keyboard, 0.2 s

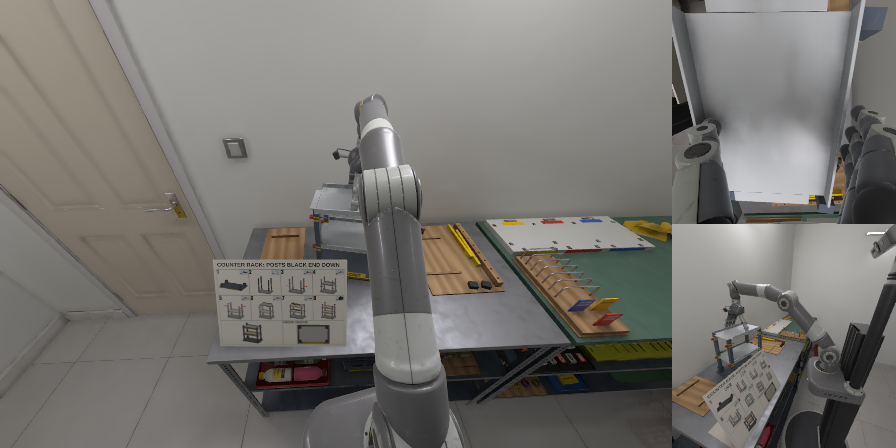R 75 451 714, -11 99 -7, 15 8 98, 152, tips 0 -97 174, 30 95 175, 0 96 175, -30 96 175. Base. Camera 805, 0 64 77, 100 0 0

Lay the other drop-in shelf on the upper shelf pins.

> s2
